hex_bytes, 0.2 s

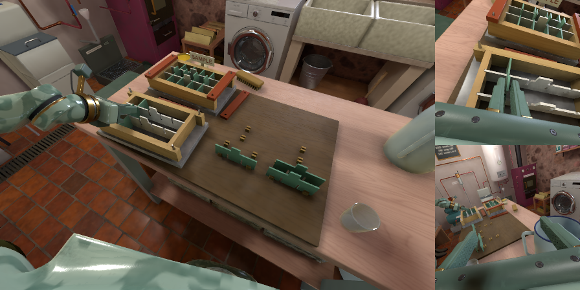R 548 186 148, -65 13 75, 75 0 66, 110. L -269 369 408, 31 64 70, 91 0 -41, 11. Base. Camera 460, 0 81 59, 100 0 0

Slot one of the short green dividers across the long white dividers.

800800800800800800000800800800800800800DAD800800800
